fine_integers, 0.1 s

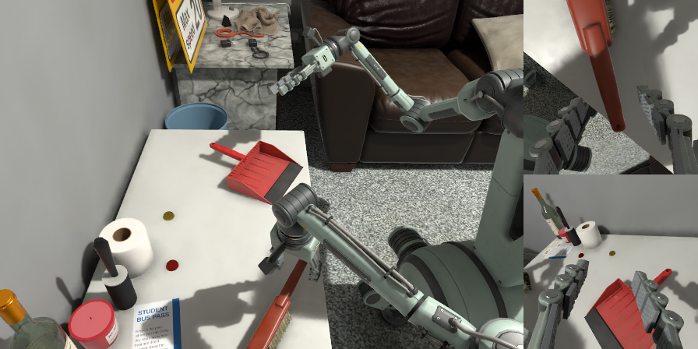R 526 -485 270, 85 36 -38, 16 -87 -46, 56. L 585 -26 89, -11 -14 -98, 77 -64 1, 66. Camera 744 424 782, -14 -74 -66, -98 18 0
52563,-48476,26987,-22637,1413,-13548,5640,58486,-2587,8941,27595,13014,-2406,6645

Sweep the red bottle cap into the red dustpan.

54432,-49409,24087,-22756,2270,-11784,5642,58101,-3011,9541,28276,13335,-383,6647
